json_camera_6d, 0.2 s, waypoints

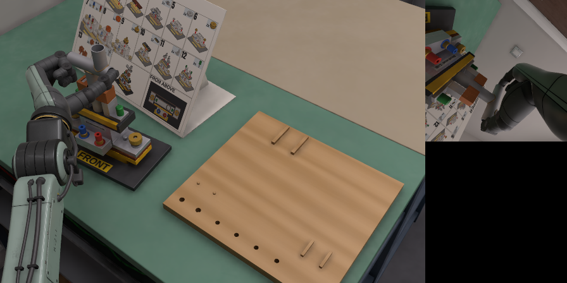R -234 -140 934, 53 -62 58, -85 -38 38, 57, tips 20 4 149, 20 106 150, 8 54 76, -14 51 68. Base. Camera 819, -1 -69 -73
{"arm": {"position": [-0.234, -0.140, 0.934], "rotation": [0.014, 0.691, 0.723, -0.846, -0.377, 0.376], "gripper": 0.057, "thumb": [0.020, 0.004, 0.149], "index": [0.020, 0.106, 0.150], "middle": [0.008, 0.054, 0.076], "ring": [-0.014, 0.051, 0.068]}, "base": [0.000, 0.000, 0.000]}

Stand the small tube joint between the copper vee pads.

{"arm": {"position": [-0.234, -0.141, 0.934], "rotation": [0.028, 0.677, 0.735, -0.846, -0.376, 0.378], "gripper": 0.043, "thumb": [0.021, 0.041, 0.146], "index": [0.022, 0.073, 0.148], "middle": [0.008, 0.053, 0.077], "ring": [-0.014, 0.051, 0.068]}, "base": [0.000, 0.000, 0.000]}
